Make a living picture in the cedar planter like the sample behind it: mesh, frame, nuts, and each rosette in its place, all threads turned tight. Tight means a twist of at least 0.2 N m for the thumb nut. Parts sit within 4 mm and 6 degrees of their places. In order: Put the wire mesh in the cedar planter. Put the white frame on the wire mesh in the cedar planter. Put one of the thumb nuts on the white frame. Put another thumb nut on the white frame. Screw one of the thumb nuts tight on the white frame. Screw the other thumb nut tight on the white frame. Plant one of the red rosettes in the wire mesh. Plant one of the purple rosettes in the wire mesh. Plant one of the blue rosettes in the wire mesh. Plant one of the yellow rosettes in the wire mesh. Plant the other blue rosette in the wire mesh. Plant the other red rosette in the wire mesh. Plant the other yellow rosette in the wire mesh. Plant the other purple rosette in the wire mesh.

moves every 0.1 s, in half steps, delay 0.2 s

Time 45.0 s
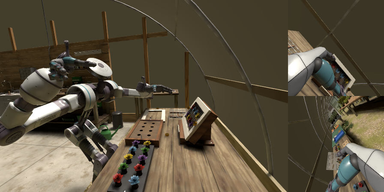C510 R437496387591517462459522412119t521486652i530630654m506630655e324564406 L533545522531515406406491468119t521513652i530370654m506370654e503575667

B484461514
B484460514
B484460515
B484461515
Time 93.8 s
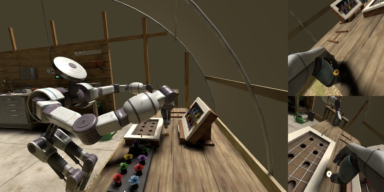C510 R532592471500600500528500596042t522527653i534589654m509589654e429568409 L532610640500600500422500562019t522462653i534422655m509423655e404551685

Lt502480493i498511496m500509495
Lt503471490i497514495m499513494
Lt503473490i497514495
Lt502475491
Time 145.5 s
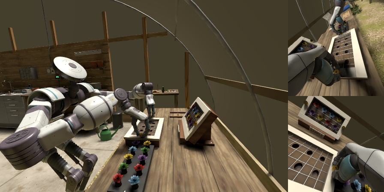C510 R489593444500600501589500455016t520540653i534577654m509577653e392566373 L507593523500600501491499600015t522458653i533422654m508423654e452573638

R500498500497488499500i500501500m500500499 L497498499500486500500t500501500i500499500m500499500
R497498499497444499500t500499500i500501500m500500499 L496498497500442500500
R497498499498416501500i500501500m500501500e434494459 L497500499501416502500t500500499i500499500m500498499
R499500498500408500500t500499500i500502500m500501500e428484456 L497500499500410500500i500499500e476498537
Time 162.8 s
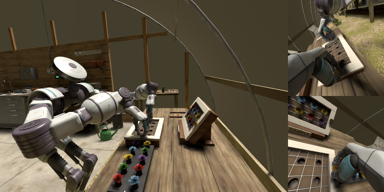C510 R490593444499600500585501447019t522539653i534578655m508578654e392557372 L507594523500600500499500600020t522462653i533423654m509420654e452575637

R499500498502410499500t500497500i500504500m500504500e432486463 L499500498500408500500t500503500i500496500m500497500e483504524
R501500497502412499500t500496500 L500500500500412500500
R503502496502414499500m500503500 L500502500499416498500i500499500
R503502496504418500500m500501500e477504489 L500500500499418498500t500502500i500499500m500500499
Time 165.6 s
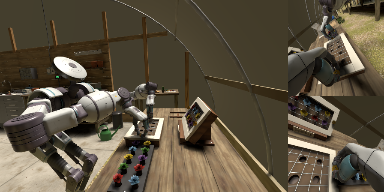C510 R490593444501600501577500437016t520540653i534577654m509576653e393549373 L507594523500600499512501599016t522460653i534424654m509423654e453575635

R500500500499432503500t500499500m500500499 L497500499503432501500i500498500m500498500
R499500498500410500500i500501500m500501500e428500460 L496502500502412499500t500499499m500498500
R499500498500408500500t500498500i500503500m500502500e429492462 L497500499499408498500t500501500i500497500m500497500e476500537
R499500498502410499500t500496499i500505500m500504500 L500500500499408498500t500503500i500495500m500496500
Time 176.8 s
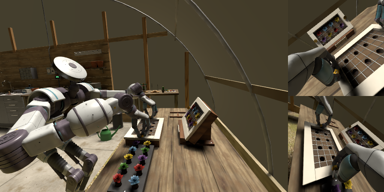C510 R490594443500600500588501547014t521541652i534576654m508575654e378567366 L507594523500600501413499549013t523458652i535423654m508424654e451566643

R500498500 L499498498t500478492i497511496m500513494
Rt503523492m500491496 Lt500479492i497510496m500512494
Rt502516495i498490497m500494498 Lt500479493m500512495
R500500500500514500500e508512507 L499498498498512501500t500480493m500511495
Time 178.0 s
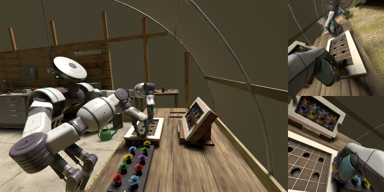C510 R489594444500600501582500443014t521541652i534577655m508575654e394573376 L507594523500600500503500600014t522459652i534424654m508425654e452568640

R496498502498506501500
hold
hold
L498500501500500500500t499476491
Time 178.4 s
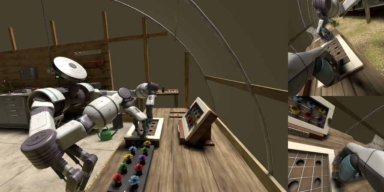C510 R489594444500600500575500434015t521541652i533577654m508575654e397571377 L507594523500600500515500599014t523459652i534424654m508425654e454568637

hold
hold
L500498500
L500500500500500500500
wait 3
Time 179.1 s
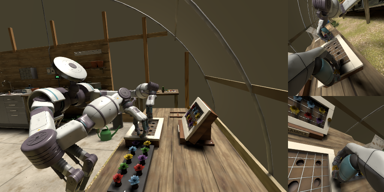C510 R489594444500600500575500434015t521541652i533576654m508575654e397571377 L507594523500600499516501599014t522459652i534424654m508425654e454568637

hold
Rt501513496i499492497m500495498 Lt499486496i499507498m501507497
Rt500501500i500499500m500499500 Lt500499500i500501500m500501500
Rt500499500i500501500m500501500 Lt500501500i500499500m500499500
L498500501
Rt500499500i499500500m500501500 Lt500500499i500499500m500499500
Ri499501500 Li500499500
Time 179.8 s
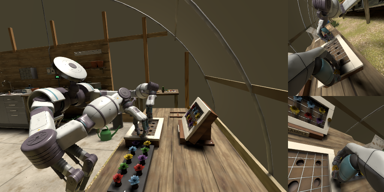C510 R489594444500600500575500434019t521539653i534579655m508577654e397571377 L507594523500600500516500599018t522461653i534422654m508424654e454568637

Rt500496500i500504500m500504500 Lt500503500i500496500m500496500
Ri500504499m500504499 Lt500504500i499495499m500496499
Rt500498499m500504499 Li500497500m500496499
Rt500499500i500501500m500502500 Lm500497500
Rt501499501m501501501 L500498500t499501501m501498501
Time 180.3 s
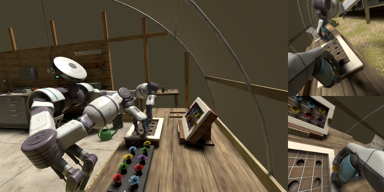C510 R489594444500600500575500434026t521535652i533583654m508581654e397571377 L507594523500600500515500599026t522465652i534418654m508419654e454568637

R500498500m501501501e498488496 L500496500500498500500t499501501
R500496500500484500500t501499500e486478487 L500494500500482500500
R502496499500450500500t500499500 L500496500500450500500
R499500498500424500500 L498498501500424500500
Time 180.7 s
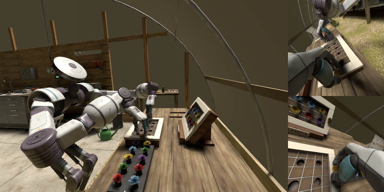C510 R489593444500600500578500437028t521534653i534583655m509582654e396569376 L507594523500600500510500599028t522466653i534418654m509417654e453568638

R498498496502414499500 L496496497500416500500
R498498496502414499500e433494462 L497498499500416500500
R502500495502416499500 L500502500500416500500
R503502496503416501500 L502502499499416498500
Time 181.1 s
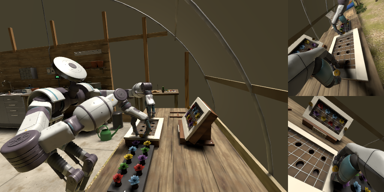C510 R489593444499600499600500491029t521533653i534583655m509583655e384568369 L507593523499600501454499589028t521466653i534418654m509417654e449565646

R504502498503414501500 L501502497499414498500
R504500498504412500500 L501500497499412498500
R503500496504412500500 L501498497502414499500
R504500498503412501500e528508515 L501500497502414499500
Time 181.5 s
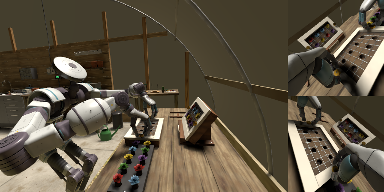C510 R490593444500600499586501551029t521533653i534583655m509583655e379569367 L507594523499600499411500545028t521466653i534418654m509417654e451564643

R503502501501410502500 L501500497503410501500
R503500501501408502500e569542548 L501502497503408501500
R503502501503426501500 L501502497504426500500e538496425
R503508501501462502500e535528529 L501504497504462500500e520486460
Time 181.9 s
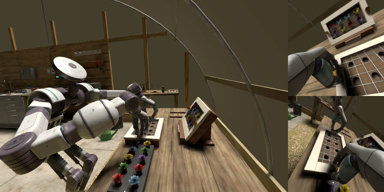C510 R490593443500600499537500593029t521533653i534583655m509583655e389573372 L507593522499600498402499481028t521466653i534418654m509417654e459565629

Rt500503500i500497500m500496500 L500500500t500496500i500502500m500503500
Rt500505500i500495500m500495500 Lt500495500i500504500m500505500
R498498501500500500500i500495500m500495500 Lt500495500m500505500
Rt500501500i500495500m500495500 Lt499500500i500504500m500505500
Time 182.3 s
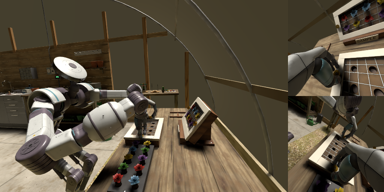C510 R490593443500600500521500598024t521536653i534580655m509580655e393576376 L507594522500600500406500465024t522464653i534419654m509420655e461563624

Rt500502500i500499500m500499500 Li500504501m500504500
Rt501513496i499494498m500495497 Lt500501500i500504501m501500500
Rt503525492i498489496m499490495 Lt501487497i499503499m500504498
Rt504531489i498486495m499488494 Lt502475492i498508496m499509495
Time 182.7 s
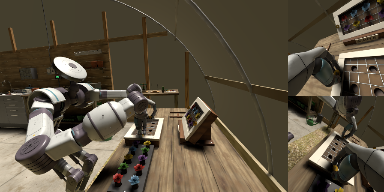C510 R490593443500600500521500598019t521537653i534577655m509576654e393577376 L507594522500600500406500465020t521465654i534424655m509423655e461563624

R501500502500520500500t503526491i498488496m499490496 L500502500500520500500t503473491i498509496m499511495e491472527
R499500503500558500500t503520494i498489497m500492497 L500500500500558500500t502479493i499507497m500509496e475458565
R496500502500584500500t503523492i498488496 L499498503499584498500t503475492i499508497m500511496
R496500502499590498500t505526491i498486495m500492497 L499498503497590499500t503472490i498511496m500513494
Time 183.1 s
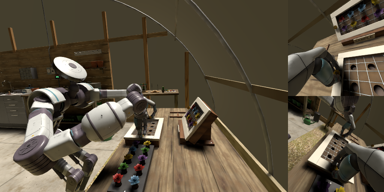C510 R490594443499600500539500592015t520540653i534577654m508573653e389576373 L507594522499600501401500483016t522461653i534425654m508424654e459559630

R497500504499590498500t505528490i498485495m500491496 L499500503497590499500t502471489i498512495m499515493
R497500504501590497500t505527490i497486495e476512492 L501498502497590499500t501472489
R497500504501576497500t506526491 L501498502497578499500t501473490i498512496m499515494
R500498504501542497500i497487496m499492497 L501498502496544500500
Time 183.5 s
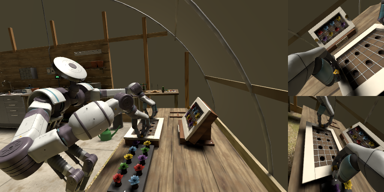C510 R490594443499600500587501549014t519540652i534576654m509573653e380576368 L507594523500600502412499547015t523459653i534424654m508424654e451560644

Rt506524492i498487496
R501500502500502500500t506524492i498488496m500493497
Rt506522493m500494498 Lt498474490m500513494
Rt506521493i498489496m500495498
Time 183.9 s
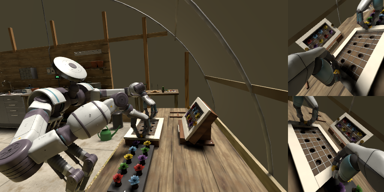C510 R490594443500600500595500532014t519540653i534576654m508573653e380577369 L507594523500600500422500563015t525460653i534424654m508424654e449560647

R499500503500512500500t506520494 L499500498500514500500t497476491i498511496m500512494e496494506
R499500503500542500500m500495498 L499500498500544500500
R498500505500570500500 L499500498500570500500e497498504
R498500505498580501500 L501500502500580500500
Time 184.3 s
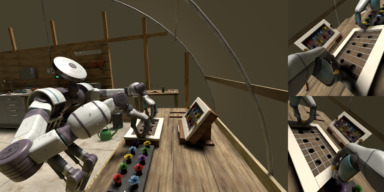C510 R489594443500600500598500519015t520540653i534577654m508573653e380577369 L507594523500600500431500573015t525460653i534425654m509424654e448560647

R501500506498582501500 L501500502498582501500t496473490m499513495
R501500506498584501500 L502500499498586501500
R501500506497588499500e574488543 L501502497500588500500e531516451
R501500506497568499500e558470531 L500508496501568502500t502483493m501510495
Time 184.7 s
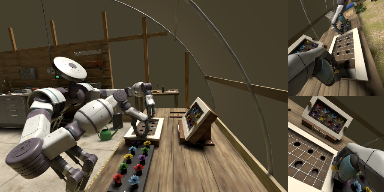C510 R489594443500600501592501460015t520540653i534577654m508573653e390579375 L507593523501600500484500599004t522452650i533427653m507426654e450562644

R502498504497532499500 L498508496501534502500
Rt508520494i497488496 Lt499486495i499504499m501507496
Lt498488495m500506497
Lt497490497i499502500m500504498
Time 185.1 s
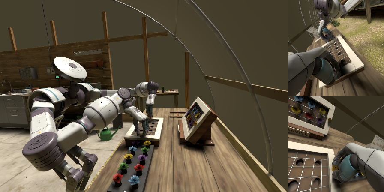C510 R489594444501600500576499435015t518540652i534577654m508574654e397575378 L507593523500600500515500599003t526452651i533429652m508428653e454563639

Rt508519494i498488496 Lt497492497i499501500m500503498
Rt504509498i499494499m500497499 L500510500500500500500t497495498i500499500m501501498
Rt500499500i500501500m500499500 Lt496503500i500495501m501496500
Rm500501500 Lt495512502i501490502m501491501
Lt495515503i501489503m501490502
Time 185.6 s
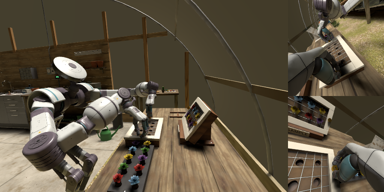C510 R489594444501600500576499435016t518540653i534578655m508575654e397575378 L507593523500600499515501599004t526452651i533428652m508427653e454563639

Rt501500500i500501500m500501500 Lt495516503i501492502m500492502
Rt500499500m500501500 Lt495517503m500497501
Rt501495500i500505500m500506500 Lt495517503i500499500m500499500
Rt502494500i499505499m500507499 Lt495518503
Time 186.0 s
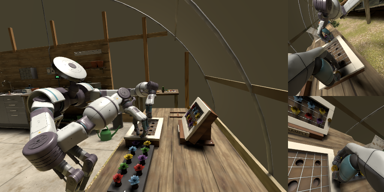C510 R489593444501600500576499435019t518538653i534580655m508577654e397575378 L507592522500600499515501599021t523459651i534417655m509417655e454563638

Rt502496501i499503500m501506500 Lt499505501
Ri499500500m501502500 Lt501496499
Rt501500500 L496496500t502493499
R500498500i500499500e500484496 L493496499t502494499
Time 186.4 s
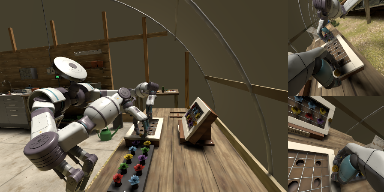C510 R489593444500600500576500435030t520533653i533584655m509583654e398575379 L507594523500600500515500599035t519473654i534417655m509417654e454564639

R500498500501476502500e477466476 L494498501500482500500
R501498497501440502500 L496500502501456502500
R498498496500416500500 L496498502500438500500
R498500496502408499500 L497498499500434500500
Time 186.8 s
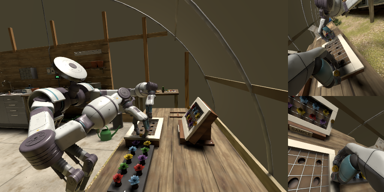C510 R490593444499600500587501451029t521533653i533583654m509583654e393570374 L506594523499600500500500600030t521467653i534417655m509417654e452563642

R500500496504408498500 L499498498499434498500e481478530
R503500496504408498500 L501502497499434498500
R503500496502410499500 L500502500500436500500
R503500496503410501500 L500500500500436500500
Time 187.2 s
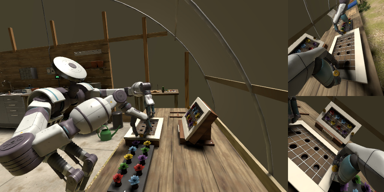C510 R489593444500600499599501516029t521533653i533583654m509583654e381570368 L506593523500600500453500588030t521467653i534417655m509417654e448559648

R503500496504428500500 L500500500499448498500
R502502499504462498500 L499504498499474498500
R500504500t501502500i500497500m500498500 L499506498t500497500i500504500m500503500
Rt501504500i500495500m500496500 L498504501t500495500i500506500m500505500
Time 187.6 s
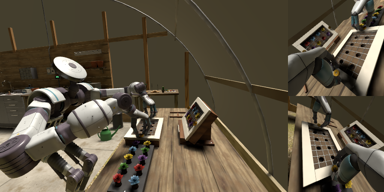C510 R490593443500600500580500560029t521533653i533583654m509583654e380572367 L506594523500600500425500566030t521467653i534417655m509417654e448558648

Rm500496500 Li500506500m500505500
Rt500503500i500495500m500496500 Lt500496500i500506500m500500499
Rt500503500i501500500m500496500 Lt500496500m500500499
Rt500503500m500496500 Lt500499499i500502499m500502499
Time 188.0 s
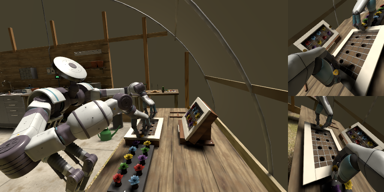C510 R490594443501600500580499561021t522537653i534579655m509579654e380572367 L506594523500600500425500567020t521462653i534424655m509419655e448559648

Rt500501500i499497500m500499500 Lt501490497i499506498m499508498
Rt501510497i499492498m499496498 Lt502481493i498511496m499512496
Rt501518494i498489497m499492496 Lt503474491i497514495m499515494
Rt502520493i498489496m499491496 Lt503473490i497514495m499516494
R500500500500516500500t502520494i498488497 L501500502500510500500
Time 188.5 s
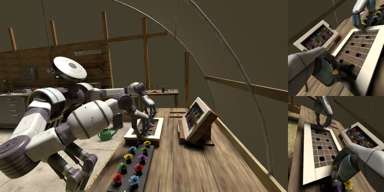C510 R490594443500600500580500560017t522539653i534577655m509576654e380572367 L506594523500600500426500567015t522459652i534426654m509421654e448559648

R500500500498550501500i498488496m500492497e499516503 L501500502500536500500e496496506
R498500501498578501500t502519494 L501500502500556500500i498513495m500515494
R501500502500590500500t503520494i497487496m500491497 L501500502500564500500t501476491m500514494
R501500502500592500500 L503500501500566500500t498478492m500513495
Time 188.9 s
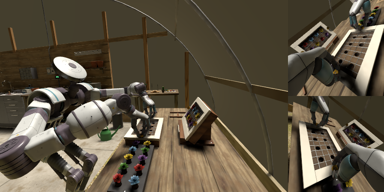C510 R489594443500600500592500540014t520541652i534576655m509575653e380574368 L506594523500600500438500578013t524458652i533426654m508422654e448558649

R501500502499594498500t506518495i498490497m499492497e549498525 L502500499500568500500t496480493i498511496
R500500500497594499500t508520494i498489497m499490496e561490532 L502500499500570500500t494481493i498510496m500512495
R498500501498594501500 L502500499498570501500t492482493m500511495
R500500504498578501500t510521493i497488496e568486541 L502500499499558503500t489483494i498509497m500509496
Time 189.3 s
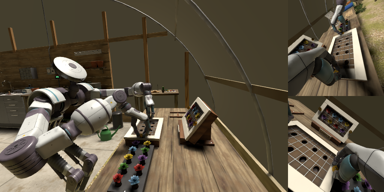C510 R490594444500600501597500474015t516540652i535575655m509576654e388574372 L506594523501600500481500598010t529456652i533428654m508423654e450561644

R503500505498544501500t511518494i496488495m500497498 L503504501501532502500t494483494i499507498m500509497
R502500504t513514496i497489496m500497499
Rt515513497i497490497m500498499
Rt515514496i497489496m500497499 Lt495488496i500501500m500507498
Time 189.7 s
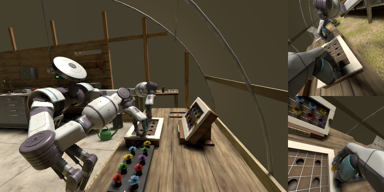C510 R489594444501600500576500435011t513543651i535576655m508572653e397572377 L506593523500600500514500599002t529452651i532435652m508425653e453563639

Rt516514496 Lt495491497m500506498
L500502500500500500500t495494498i500499501m501505499
Li500499500
L503502501
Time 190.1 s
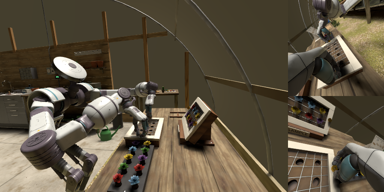C510 R489594444500600500576500435012t514542652i535577655m508573653e397572377 L506593523500600500514500599002t528452651i532434652m508425653e453563639

hold
hold
L500504500
L500500500
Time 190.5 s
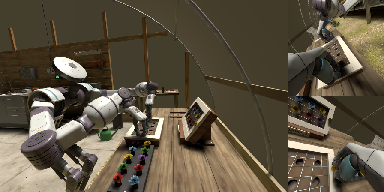C510 R489594444500600500576500435012t515542652i535577655m508573653e397572377 L506593523500600500514500599003t528453651i532433652m509425654e453563639

hold
Rt516515496i496487496
hold
Rt512514496i497488496
Rt507507499i499494498m500499500 Lt495495498i500499500m500503498
Rt499500500i501500500m500501500 Lt495503500i501492501m500498499
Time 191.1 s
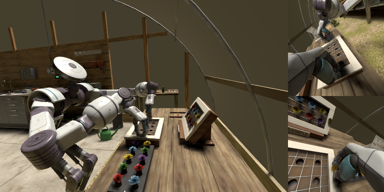C510 R489594444500600500576500435012t515542652i534577655m508572653e397572377 L506593523500600500514500599003t527453651i532433652m509425654e453563639

Rt500499500 Lt494511501i501486502m500493500
Ri500501500m500501500 Lt495514502i501486502m500492501
Rt501499500i499501500m500501500 Lt497514502
Rt501498500i499502500m500502500
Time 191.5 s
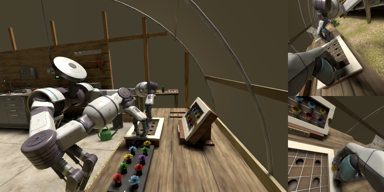C510 R489593444500600500576500435015t514540652i536578655m508574653e397572378 L506593523500600500514500599021t522461652i533421654m509419654e453563639

Rt502494500i499505499m500507500 Lt500502500
Rt506493501i499505499m500507501 Lt500499500
Rt506495501i499503500m500506501
Ri499500500
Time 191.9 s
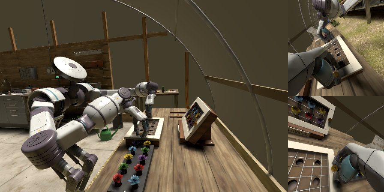C510 R489593444500600500576500435025t516535652i534583654m508579653e397572378 L506593523500600500514500599030t521468653i534417654m509417654e453563639

Ri500499500 L503502501
Rt501500500 L507504501
L507504501500478500500
L504502500501442502500
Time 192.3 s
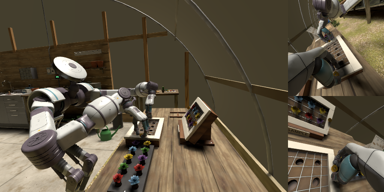C510 R489594444500600500576500435029t520533653i534583654m509582654e397572378 L507593523500600500514500599029t521467653i534417654m509417654e453563639

L498498501500420500500
L496496500499416498500e475474540
L497498499499418498500
L499500498500418500500e493514508
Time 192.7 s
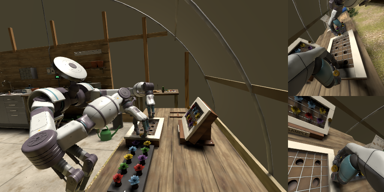C510 R489593444500600500576500435029t521533653i534583654m509582654e397572378 L507593523499600501465499594029t521467653i534417654m509417654e449560646

L499502498499428498500e502546490
L499506498499458498500
Rt501502500i500498500m501499500 L500506500t500497500i500501500m500502500
Rt501504500i500496500m501497500 Lt500495500i500504500m500499500
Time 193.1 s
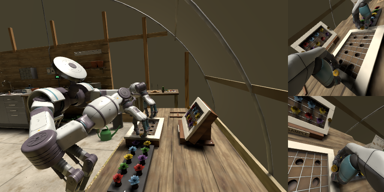C510 R489594444500600500576500435029t521533653i534583654m509582654e397572378 L507594523499600500426500567029t521467653i534417654m509417654e449564646

Ri500496500 L498502501500500500500t500495500m500499500
Rt500503500i500495500m500496500 Lt500496500i500504500
Rt500503500i499500500m500497501 L500500500t500496500i500504500
Rt500504499i499497499m499499500 Li500504500
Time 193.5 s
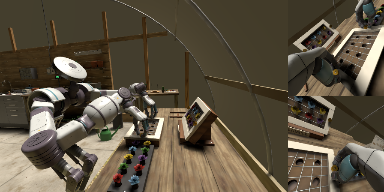C510 R489594444500600500576500435022t521537653i534580655m509579654e397572378 L507594523500600500425500567022t521462653i534421654m509416654e449565646

Rt501511497i499494498m499497498 Lt500496499i500501500m500502500
Lt501487496i499505498m500507498
Rt501511497i499492498m500496498 Lt501485495i499507498m499508498
hold
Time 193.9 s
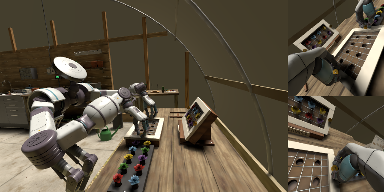C510 R489594444500600500576500435017t521539652i534579654m508575653e397572378 L507594523500600500425500567017t522458653i534424654m509418654e449565646

Rt501511497i499492498 L500500500500510500500t502484495i499507498m499508497
Rt501514496i499491497m500497499 L500500500500542500500t502481494i498508497m500510497
Rt502517495i498489497m500496499 L501500502500570500500t502481493i498509497m500510496
Ri498490497 L503498501500582500500t501479492i498510496m500511496
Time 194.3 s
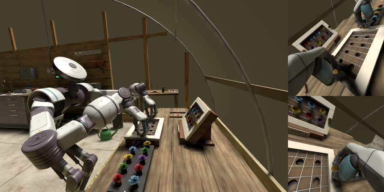C510 R489594444500600500576500435016t521540652i534578654m509574652e397572378 L507594523500600500435499576014t522457652i534425654m508419654e448565647

Rt502515495 L502498499500586500500t500475490i498512496m500513495
Rt502514496 L504498498498588501500t498474490i498512496m500513495
Rt501513496m500498499 L504498498498584501500t496475490
Rt502514496m500497499 L501500497498556501500t492476490
